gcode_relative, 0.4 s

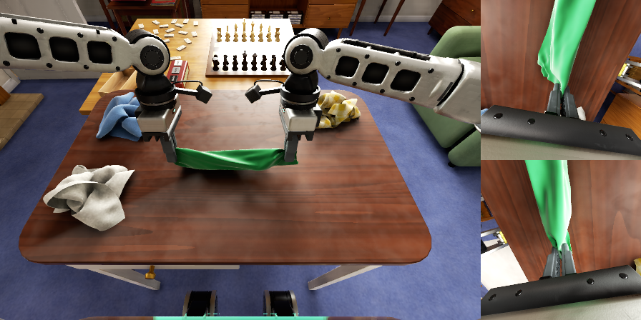R 407 -107 873, -26 0 -97, 97 0 -26, 5. L 405 151 873, -26 0 -97, -97 0 26, 4. Base. Head 0 54. Camera 113 0 1260, 58 0 -81, 0 -100 0

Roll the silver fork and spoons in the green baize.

T1 G91 G1 X-9.9 Y-20.0 Z1.6 A0.0 B-0.7 C0.0 S6.0
T2 G91 G1 X-9.3 Y-20.0 Z1.4 A0.0 B-0.3 C0.0 S5.7
